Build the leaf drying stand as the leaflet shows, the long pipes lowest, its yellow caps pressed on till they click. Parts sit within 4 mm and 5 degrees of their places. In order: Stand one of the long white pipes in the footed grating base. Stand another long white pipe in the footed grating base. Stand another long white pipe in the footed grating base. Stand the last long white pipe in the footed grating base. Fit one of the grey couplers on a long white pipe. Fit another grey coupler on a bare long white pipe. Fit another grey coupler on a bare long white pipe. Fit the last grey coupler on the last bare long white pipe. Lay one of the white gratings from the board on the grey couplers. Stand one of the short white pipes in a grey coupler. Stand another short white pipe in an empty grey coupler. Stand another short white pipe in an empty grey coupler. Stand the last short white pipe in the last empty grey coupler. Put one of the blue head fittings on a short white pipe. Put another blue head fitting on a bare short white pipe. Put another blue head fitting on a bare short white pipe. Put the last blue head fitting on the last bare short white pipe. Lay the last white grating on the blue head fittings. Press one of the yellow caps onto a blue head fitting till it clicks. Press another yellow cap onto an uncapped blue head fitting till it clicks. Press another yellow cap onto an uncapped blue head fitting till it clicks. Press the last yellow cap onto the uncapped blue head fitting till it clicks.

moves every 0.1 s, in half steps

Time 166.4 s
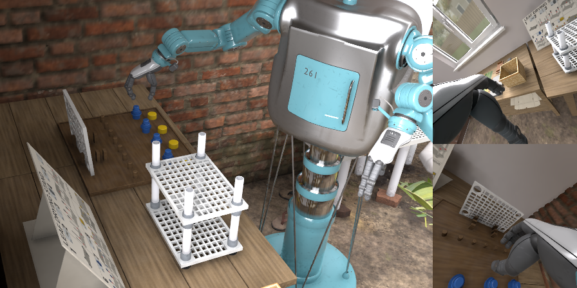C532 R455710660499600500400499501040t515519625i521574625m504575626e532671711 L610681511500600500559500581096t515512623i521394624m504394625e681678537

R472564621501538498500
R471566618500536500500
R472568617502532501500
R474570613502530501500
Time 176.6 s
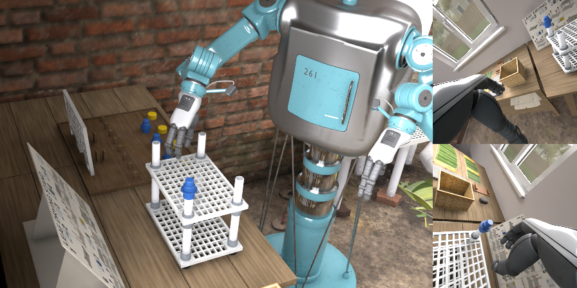C532 R493680539495600501455498411040t515519625i522575626m504574625e500666621 L610681511500600500559500581096t515512623i521394624m504394625e681678537

R465514626501530498500
R465518626501532498500
R465524626501534498500e482514611
R466528624501534498500
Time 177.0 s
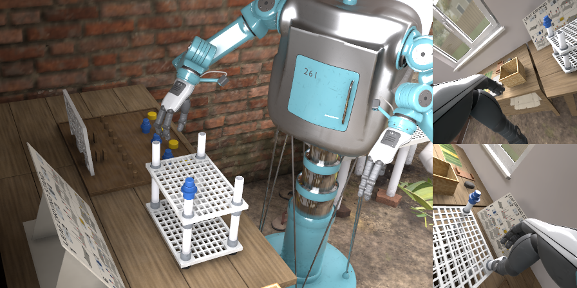C532 R486684565496600501435498424040t515519625i522575626m504574625e496671644 L610681511500600500559500581096t515512623i521394624m504394625e681678537

R466532624501536498500
R465536622501536498500
R466540620501538498500
R466544620501538498500
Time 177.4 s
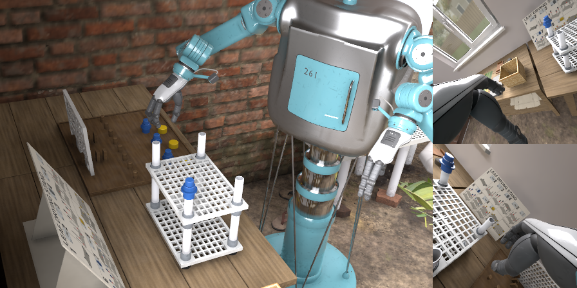C532 R480692591497600501417498444040t515519625i522575626m504574625e497671670 L610681511500600500559500581096t515512623i521394624m504394625e681678537

R467548618500538500500
R468552616500538500500
R469554615501536498500
R469554615501536498500
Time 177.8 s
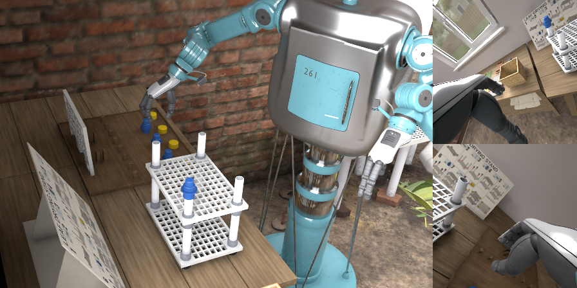C532 R473703616499600501405499468040t515519625i522575626m504574625e504665693 L610681511500600500559500581096t515512623i521394624m504394625e681678537

R470556616500536500500
R470556616500536500500
R470556617500534500500
R468558616500534500500
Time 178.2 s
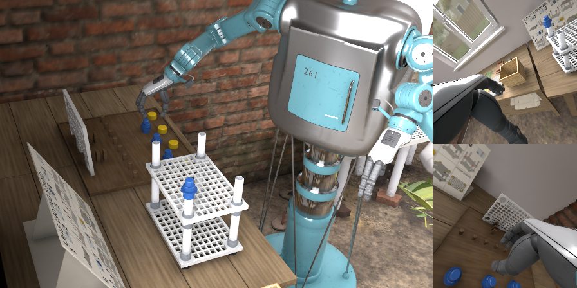C532 R467714640499600500400499493040t515519625i522575626m504574625e521666708 L610681511500600500559500581096t515512623i521394624m504394625e681678537

R470558616503532499500
R471560614503530499500
R471562611500528500500
R472562608500526500500e542502515
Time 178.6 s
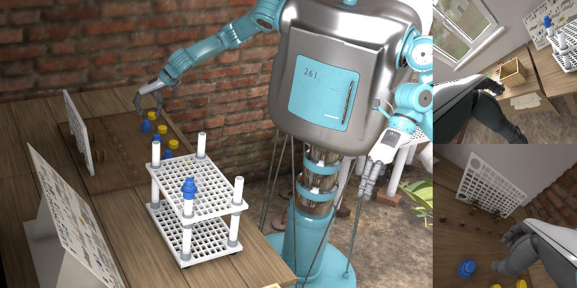C532 R461727664500600500401500515040t515519625i522575626m504574625e534668713 L610681511500600500559500581096t515512623i521394624m504394625e681678537

R475560595500520500500
R479556577500516500500
R487544550
R493530526
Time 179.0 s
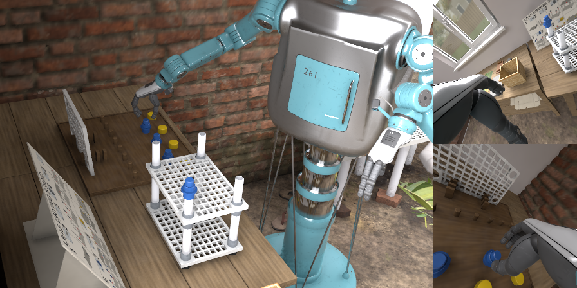C532 R457738678501600500403501524040t515519625i522575626m504574625e538669714 L610681511500600500559500581096t515512623i521394624m504394625e681678537

R497516510
hold
R501500498
R501500498500502500500
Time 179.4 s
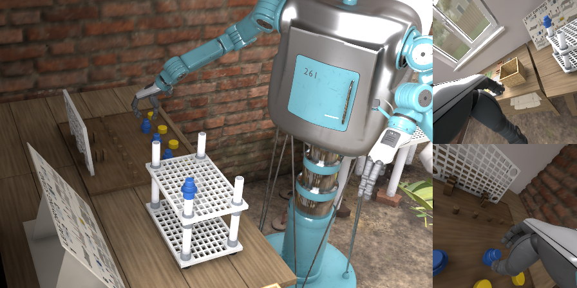C532 R457739679501600500403501524040t515519625i522575626m504574625e539669714 L610681511500600500559500581096t515512623i521394624m504394625e681678537

hold
hold
R500506500t500506500i500495500m500495500
R500512500
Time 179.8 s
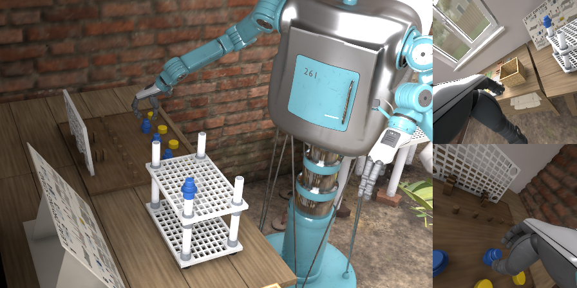C532 R457740679501600500403501524035t515522625i522572626m504572625e539670713 L610681511500600500559500581096t515512623i521394624m504394625e681678537

R500518500t500506500i500494500m500495500
R500522500t500505500i500494500m500495500
R500520500t500504500i500494500m500495500
R500512500t500505500i500494500m500495500
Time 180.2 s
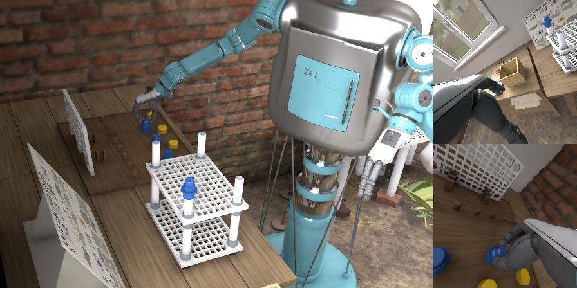C532 R457744679501600500403501524022t515528625i522565626m504565625e539672712 L610681511500600500559500581096t515512623i521394624m504394625e681678537

R500506500t500505500i500494500m500495500
Rt500505500i500494500m500495500
Rt500499500i500499500m500495500
Rt500504499i499497499m500499500
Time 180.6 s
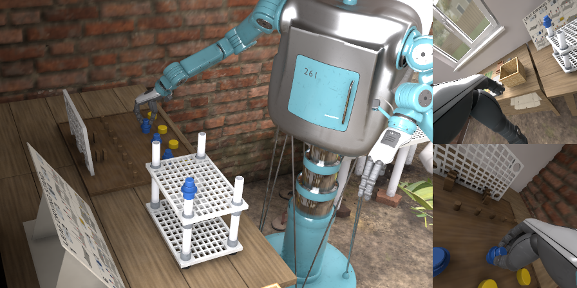C532 R457744679500600500403500524018t515529625i522562626m504561626e539672712 L610681511500600500559500581096t515512623i521394624m504394625e681678537

Rt501508498i499495498m501499499
Rt501511497i499493498m501499499
hold
R500494500m500497498
R500482500500498500500m500496498
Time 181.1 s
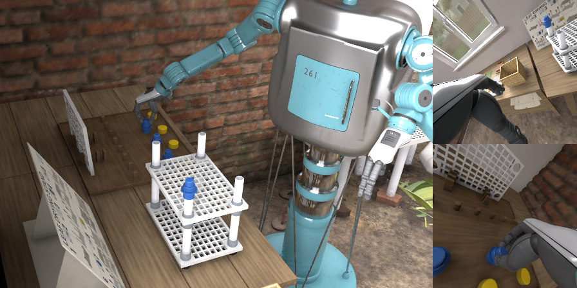C532 R457743679501600500403501524016t515531624i521562626m504562625e539672712 L610681511500600500559500581096t515512623i521394624m504394625e681678537

R501458489499494502500e493476517
R505434469499488502500
R510418442502482501500
R516414418502480501500
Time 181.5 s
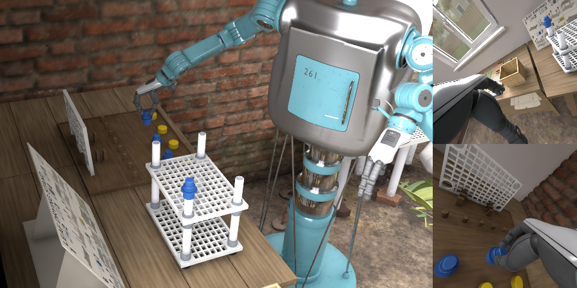C532 R459729670499600500401499515016t515531624i521561626m504562625e537667715 L610681511500600500559500581096t515512623i521394624m504394625e681678536

R520416402501476503500e464482499
R525422393500474504500e456486493
R527430390499472506500e448490484
R528434388499472506500e439492474
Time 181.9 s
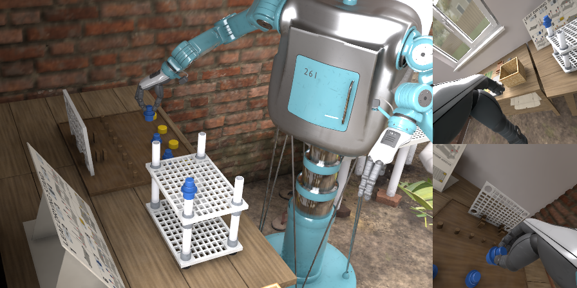C532 R463713648495600500400495495016t515531624i521561626m504562625e528664714 L610681511500600500559500581096t515512623i521394624m504394625e681678536

R530436387498470504500e430490465
R531438385498468504500e422484459
R534444384497468505500e415476451
R537446384497466505500e414472441
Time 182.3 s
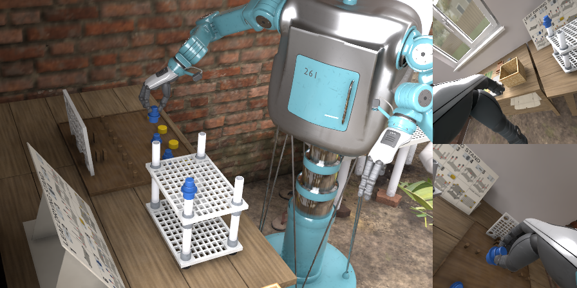C532 R470700623491600498404491473016t515531624i521561626m504562625e512661705 L610681511500600500559500581096t515512623i521394624m504394625e681678537

R538448386496464503500
R539452392497464501500e436492425
R543456394498462499500e456522416
R550456388499460497500e469544400
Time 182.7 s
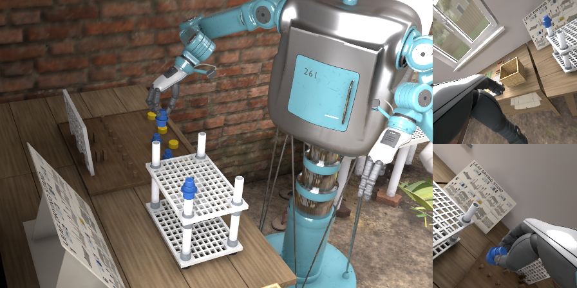C532 R478690600491599495415490448016t515531624i521561626m504562625e498659690 L610681511500600500559500581096t515512623i521394624m504394625e681678536

R555458384499458497500
R560462382502456496500
R565464385502454496500
R571464388502454496500
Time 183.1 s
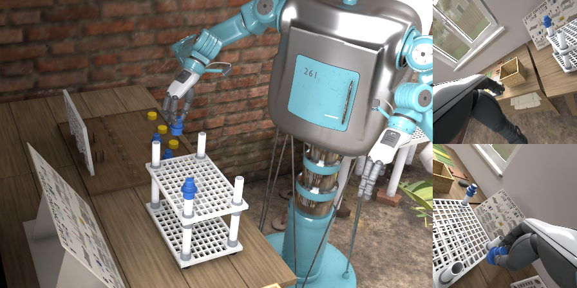C532 R491682576495600495435493424016t515531624i521561626m504562625e493668664 L610681511500600500559500581096t515512623i521394624m504394625e681678537

R575466393503456495500
R579470394505456496500
R581472398504458497500
R585476400504460497500
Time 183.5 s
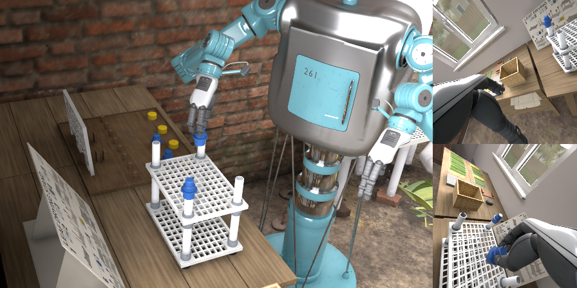C532 R508676553499600498462497407016t515531624i521561626m504562625e495668637 L610681511500600500559500581096t515512623i521394624m504394625e681678537

R588480402504464497500
R590488403504466497500
R586500410501470498500
R574520424498476499500
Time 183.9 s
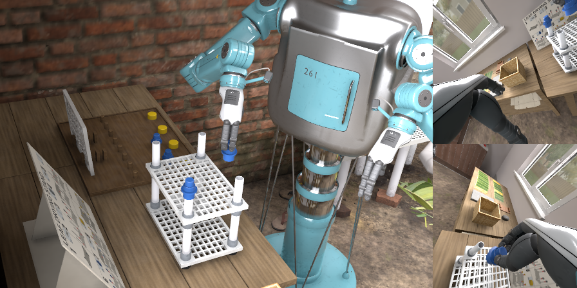C532 R526675533500600501485501401016t515531624i521561626m504562625e503664616 L610681511500600500559500581096t515512623i521394624m504394625e681678537

R556534446498484499500
R529538470
R510532489
R501518498498500499500
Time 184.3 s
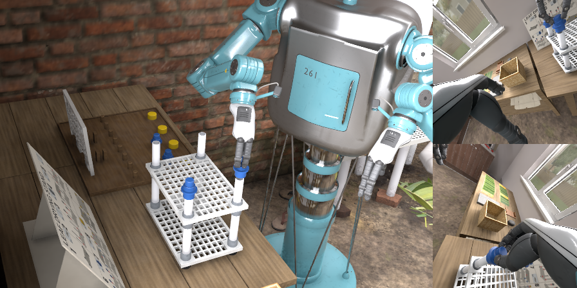C532 R532682528500600501490501400016t515531624i521561626m504562625e508666611 L610681511500600500559500581096t515512623i521394624m504394625e681678537

hold
hold
hold
R500502500498500499500
R499504502496500500500
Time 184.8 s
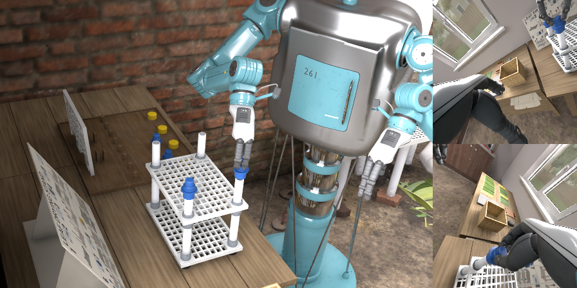C532 R532682528500600499491499400016t515531624i521561626m504562625e508667611 L610681511500600500559500581096t515512623i521394624m504394625e681678537

R499508502494500499500
R499510502
R500510500
R500510500
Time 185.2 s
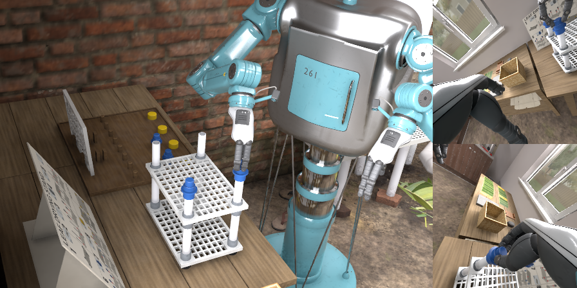C532 R532684528501600497491497400016t515531624i521561626m504562625e508668613 L610681511500600500559500581096t515512623i521394624m504394625e681678537

R500510500
R500510500
R500510500t500509498i500493498
R500512500
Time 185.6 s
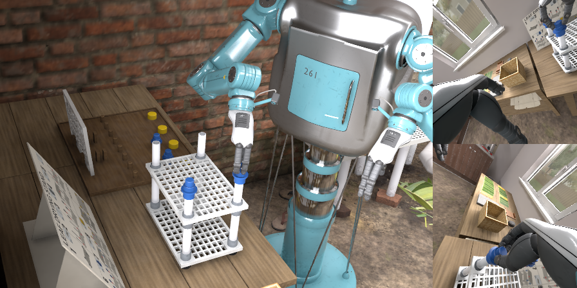C532 R532686528501600497491497400016t515530625i521561626m504562625e509669614 L610681511500600500559500581096t515512623i521394624m504394625e681678537

R500512500
R500510500
R500510500
R500510500
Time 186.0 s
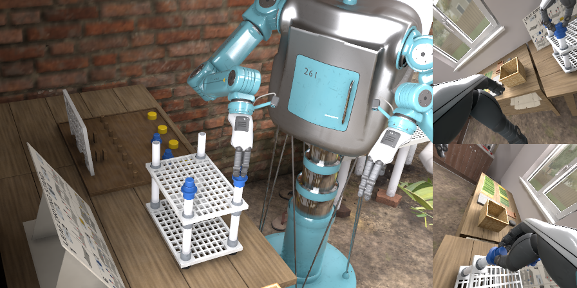C532 R532688528501600497491497400016t515530625i521561626m504562625e509670615 L610681511500600500559500581096t515512623i521394624m504394625e681678537

R500508500
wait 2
Rt501505499i500496499m500498499
Rt500501500i500499500m500499500
R500504500t500499500i500501500m500501500
R500502500t500498500i500502500m500502500
Rt500498500i500502500m500503500
R500498500t500497500i500503500m500503500
R499484502t500493500i500509500m500507500
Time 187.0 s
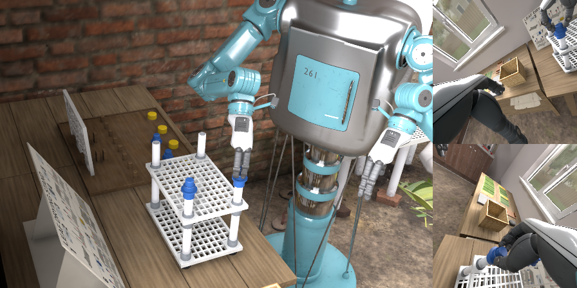C532 R532689528501600497491497400022t514527625i522564626m504565625e509671615 L610681511500600500559500581096t515512623i521394624m504394625e681678537

R498470504500502500500t501489499i500512499m500510500
R487456516500508500500t501493499i500508499m500508500
R472450535500514500500
R452464565499520497500
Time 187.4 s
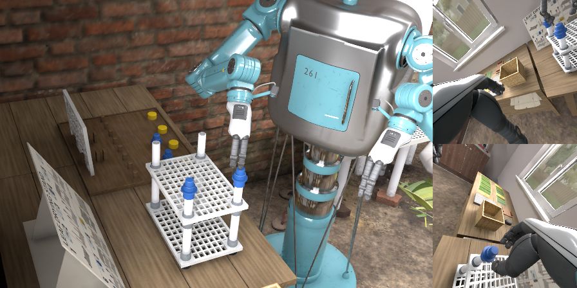C532 R529680531501600497485497401040t515519624i522574625m504574625e506668615 L610681511500600500559500581096t515512623i521394624m504394625e681678537

R433488589500524496500t500501500e453506577
R421510603501528494500
R418524604501532494500
R416532603499536493500
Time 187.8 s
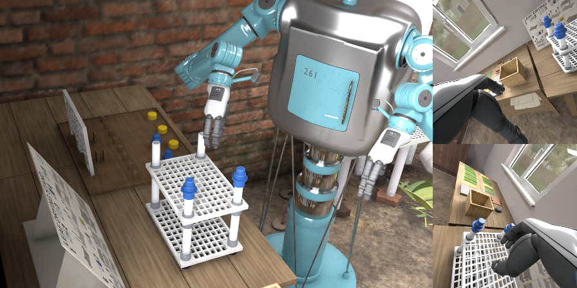C532 R514681552504600495466497406040t515519624i522574625m504575625e498671635 L610681511500600500559500581096t515512623i521394624m504394625e681678537

R417538601499538493500
R416544598499538493500
R417546596498540495500
R421550598500540496500
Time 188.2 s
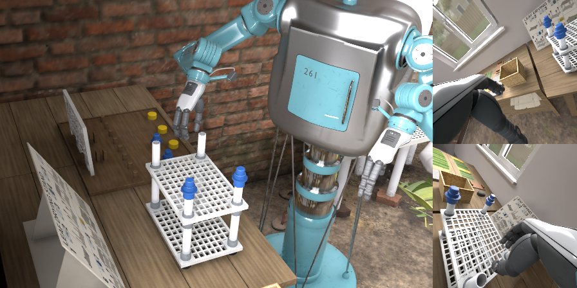C532 R497689573508599492440498420040t515520624i522574625m504575625e496671662 L610681511500600500559500581096t515512623i521394624m504394625e681678537

R428552602501540498500
R438554608501542498500
R448554611502542501500
R458554614505542503500
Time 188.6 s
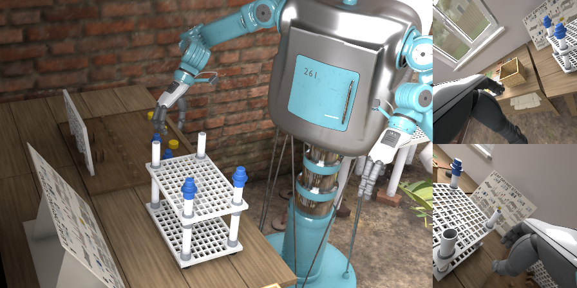C532 R483700595506599490419499441040t515520624i522574625m504575625e500664688 L610681511500600500559500581096t515512623i521394624m504394625e681678537

R463554616507540504500e543472586
R467554618508540502500
R470556620510540503500
R471560618510538503500
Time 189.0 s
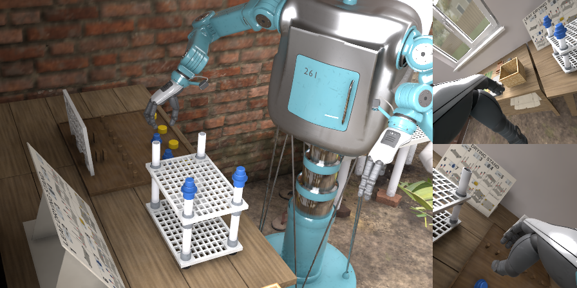C532 R476711620502600493406499467040t515520624i522574625m504575625e511661704 L610681511500600500559500581096t515512623i521394624m504394625e681678537

R471564618511536501500
R473570615509534500500
R476574609509530500500
R483576593506524501500e549512519
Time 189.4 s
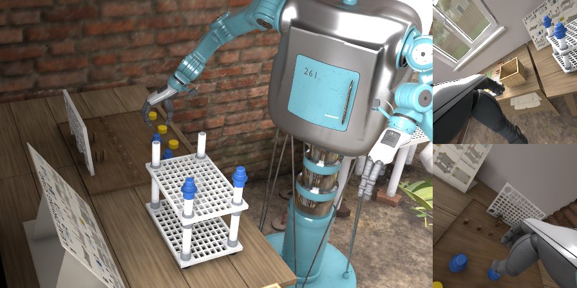C532 R470726644500600498400500490040t515520624i522574625m504575625e526663713 L610681511500600500559500581096t515512623i521394624m504394625e681678537

R489574569504520500500e535516507
R493560539502512501500e522518498
R498542517
R500522504
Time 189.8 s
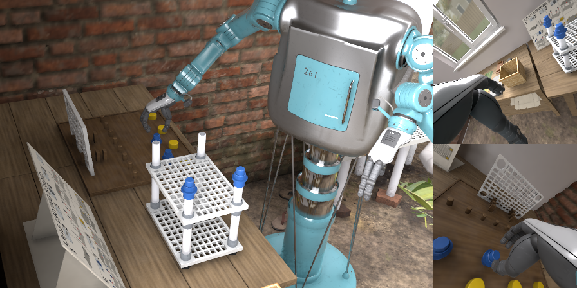C532 R469738654500600500400500500040t515520624i522574625m504575625e531666713 L610681511500600500559500581096t515512623i521394624m504394625e681678537

hold
hold
hold
R500506500t500504500i499496500m500495500
R500512500
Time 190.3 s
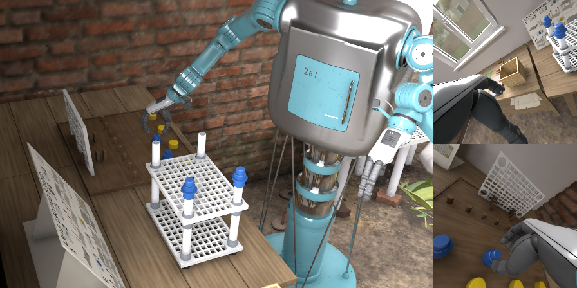C532 R469739654500600500400500500038t515520624i521573625m504573625e531667713 L610681511500600500559500581096t515512623i521394624m504394625e681678537

R500518500i500496500m500495500
R501520498t500503500i500496500m500495500
R500518500i500496500m500495500
R500512500t500503500i500496500m500495500
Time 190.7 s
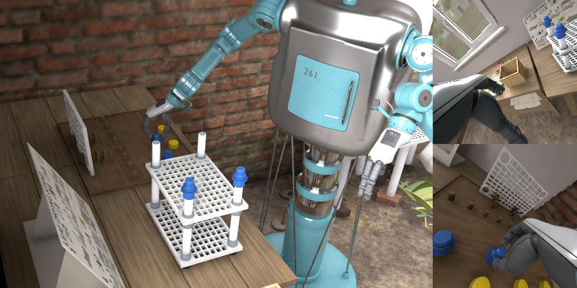C532 R469743654500600500400500500028t515524624i521568625m504566625e532669712 L610681511500600500559500581096t515512623i521394624m504394625e681678537

R500506500t500503500i500496500m500495500
Rt500503500i500496500m500495500
Rt500503500i500496500m500495500
Rt500503500i500496500m500495500
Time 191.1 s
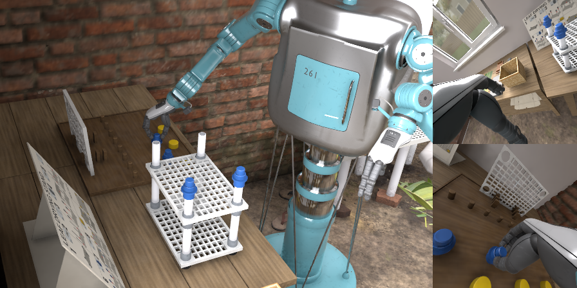C532 R469744654500600500400500500019t516527624i521563625m504561626e532670711 L610681511500600500559500581096t515512623i521394624m504394625e681678537

Rt500499500i500496500m500499500
Rt499500500i501500500m500499499
Rt500505499i500499499m500498499
R500494500t500507499i500498499
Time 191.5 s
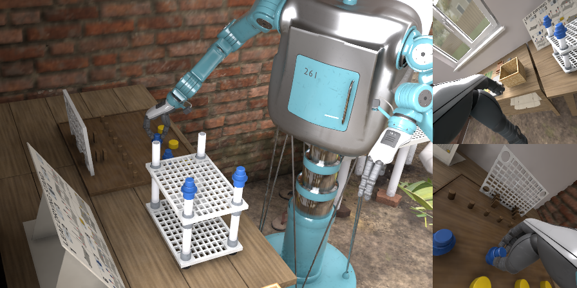C532 R469744654500600500400500500018t515527624i521561625m504559625e532670711 L610681511500600500559500581096t515512623i521394624m504394625e681678537

R500482500t500505499
R501460489501496498500m500497499
R507438474501488498500t500504499
R512420452505484498500t500505499i499497499e456466502
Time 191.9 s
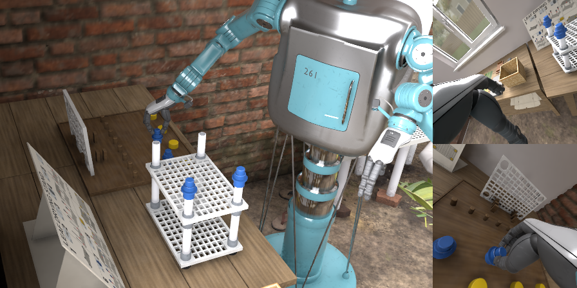C532 R469736652500600500400500496017t515528624i521561625m504559626e530666713 L610681511500600500559500581096t515512623i521394624m504394625e681678537

R518410432514482496500m501497499e430470483
R520406415519482494500t501506499i500496499m501496498e407476458
R524408408522482493500e394478435
R524410408521480495500t501508498i500496499
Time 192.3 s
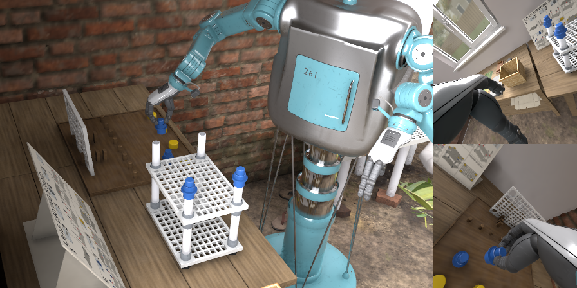C532 R474717636503599512402505483016t516528624i521560625m504559626e512660706 L610681511500600500559500581096t515512623i521394624m504394625e681678537

R524414413519476499500t500508498
R524416416513470500500e440508416
R526416412505460498500e460520422
R530418409497452496500t500506499e468514429
